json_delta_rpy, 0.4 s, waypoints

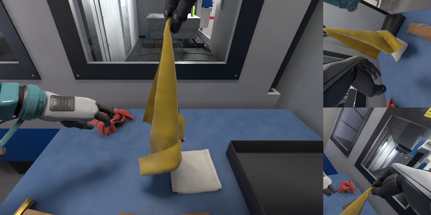R 486 -17 440, 26 29 -92, 88 32 34, 0, tips 11 40 124, 21 45 124, 7 52 127. L 501 168 202, 51 -6 -86, -18 97 -18, 28, tips 15 -25 125, 21 -68 125, 4 -69 125. Base. Head 0 36. Camera 203 0 469, 81 0 -58, 0 -100 0

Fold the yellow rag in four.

{"right": {"position": {"x": 0.1, "y": -0.3, "z": 0.2}, "rotation": {"roll": 0.0, "pitch": 0.0, "yaw": -0.1}, "thumb": {"thumb_x": 8.2, "thumb_y": 31.2, "thumb_z": -14.9}, "index": {"index_x": -2.4, "index_y": -16.0, "index_z": -8.8}, "middle": {"middle_x": -2.0, "middle_y": -13.9, "middle_z": -7.3}}, "left": {"thumb": {"thumb_x": 0.1, "thumb_y": 0.4, "thumb_z": 0.1}, "index": {"index_x": 0.0, "index_y": -0.1, "index_z": 0.0}, "middle": {"middle_x": 0.5, "middle_y": 0.4, "middle_z": 0.0}}}
